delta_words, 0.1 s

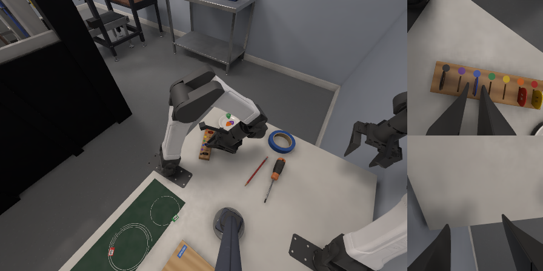R 541 508 255, 0 100 2, -85 -1 52, 75. L 22 597 373, -45 89 9, 19 0 98, 18. Camera 635, 0 82 57, 100 0 0

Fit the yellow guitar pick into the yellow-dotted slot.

L right 1 up 2
